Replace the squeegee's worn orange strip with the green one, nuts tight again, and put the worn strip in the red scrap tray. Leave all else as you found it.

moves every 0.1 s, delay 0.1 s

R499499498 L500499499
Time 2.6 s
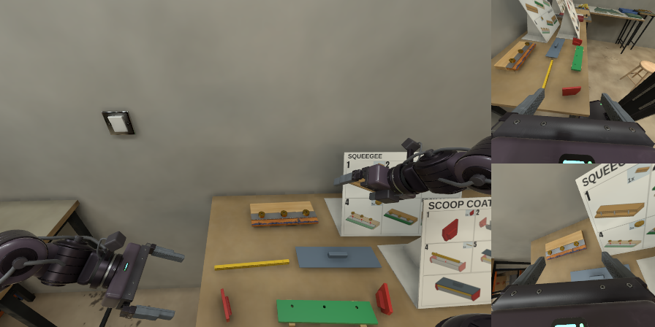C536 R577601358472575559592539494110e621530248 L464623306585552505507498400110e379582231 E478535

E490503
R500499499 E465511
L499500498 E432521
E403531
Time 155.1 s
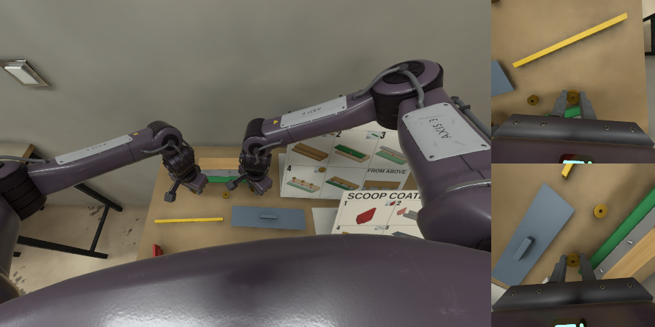C560 R509673324500600500435500576024e569560317 L458672324500600500410500543023e403579283 E492560

R498491534 L515493536
R498497533 L514498535
R498499524 L511499525
R499499514 L507498514
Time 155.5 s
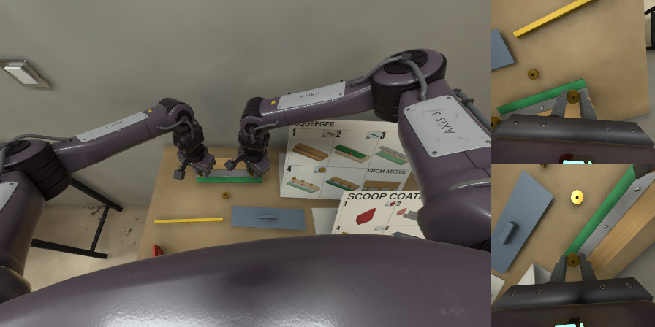C560 R507670338500600500435500576024e565559317 L464670338500600499410500543023e414577290 E492560

R499498505 L502498505
L500498500
hold
hold
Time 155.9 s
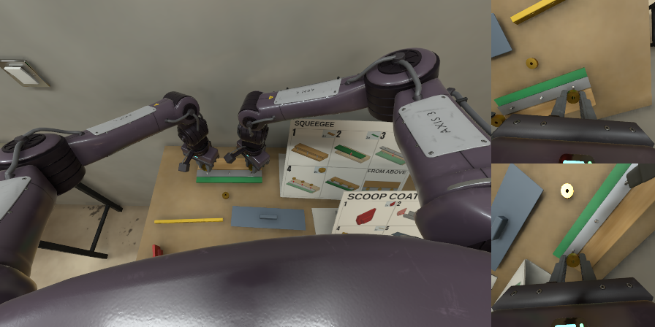C560 R507670341500600500435500576024e564559317 L465670341500600500410500543023e416577291 E492560

hold
R501500499
hold
R501500498
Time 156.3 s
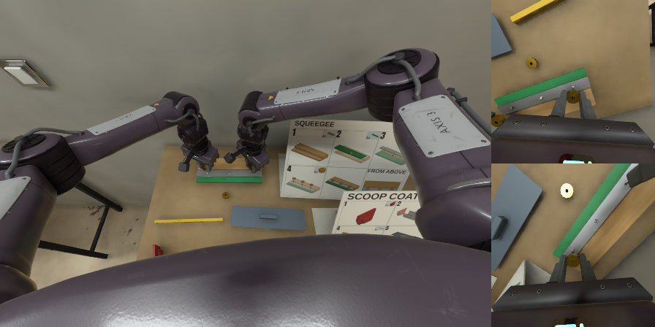C560 R507670341500600500435500576024e564559317 L465670341500600500410500543023e416577291 E492560

hold
R501499499
hold
hold
R500501499 L500502499
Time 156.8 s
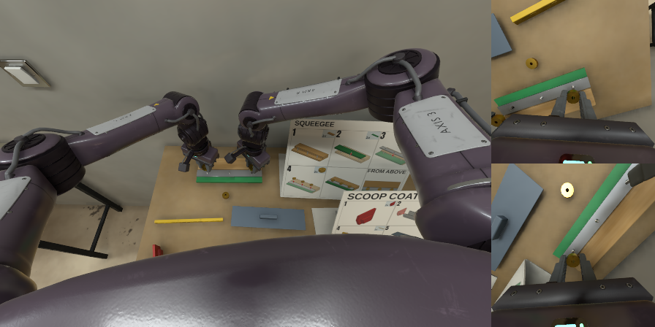C560 R507670341500600500435500576024e564559317 L465670341500600500410500543023e416577291 E492560

R500504498 L500504499
R500507498 L500507498
R500509498 L500509498
R500510498 L500510499
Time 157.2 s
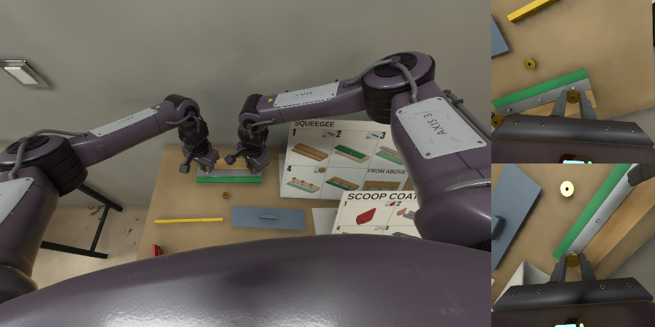C560 R507673341500600500435500576024e563561317 L465673341500600500410500543023e417579291 E492560

R500509499 L500509499
R500507499 L500508498
R500506498 L500506499
R500504499 L500503499
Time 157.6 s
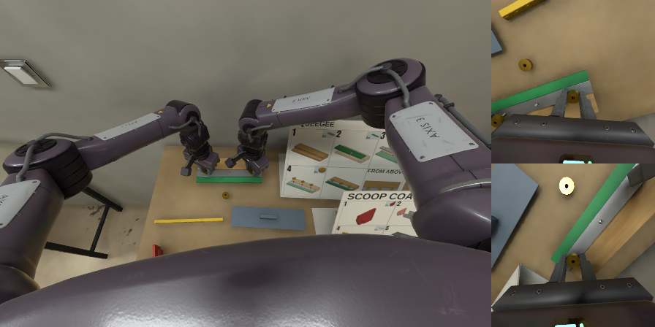C560 R507677340500600500435500576024e562563316 L465677341500600500410500543023e418580290 E492560

R501502499 L500501499
hold
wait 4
R500498499 L499499498
hold
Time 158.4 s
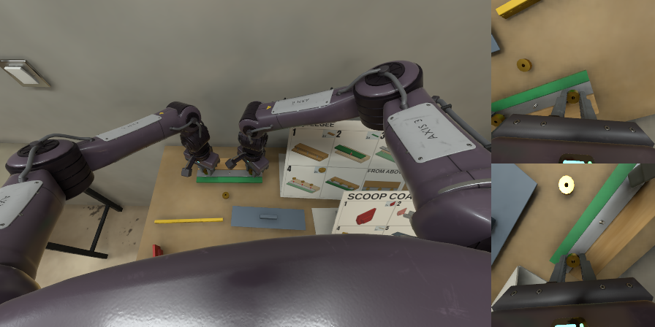C560 R507678340500600500435500576024e562563316 L465678341500600500410500543023e418580290 E492560

hold
R500499499 L499500499
R500500499500503500500 L499502499500503500500
R501501498500520500500 L499501498500520500500
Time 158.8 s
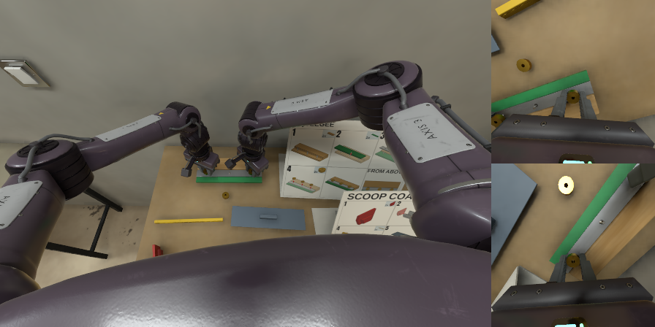C560 R507678341500600500436500577024e562564317 L465678341500600500410500544023e418580291 E492560

R501500499500539500500 L499501498500539500500e504490507
R501500499500549500500 L499501499500550500500
R501500499500553500500 L499501499500554500500
R501500499500554500500 L499501499500555501500
